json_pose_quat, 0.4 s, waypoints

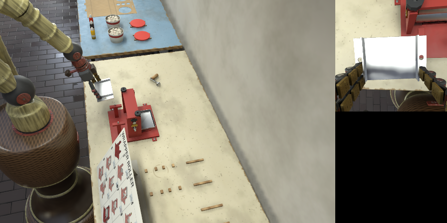R 343 140 173, 26 12 -96, 1 -99 -12, 104. Base. Camera 383 -959 1176, 20 64 -74, 97 -26 4
{"arm": {"position": [0.343, 0.140, 0.173], "rotation": [0.059, -0.990, 0.001, -0.132], "gripper": 0.104}, "base": [0.000, 0.000, 0.000]}

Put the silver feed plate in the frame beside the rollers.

{"arm": {"position": [0.361, 0.034, 0.165], "rotation": [0.010, -0.996, 0.007, -0.084], "gripper": 0.094}}
